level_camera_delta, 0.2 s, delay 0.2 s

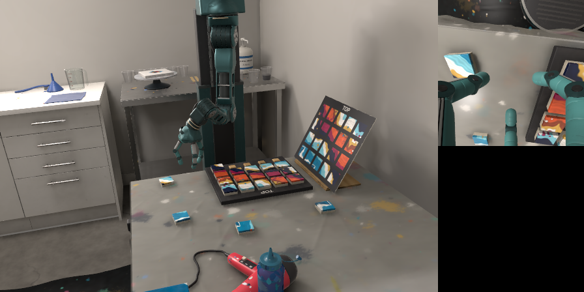R -154 624 1398, -5 99 -11, 98 3 -20, 70, tips 0 -44 152, 38 22 152, -37 22 152. Base. Camera 705, -2 37 93, 100 6 0

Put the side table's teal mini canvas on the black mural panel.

R471484490449574498500t500500500i500500500m500500500 B500500500
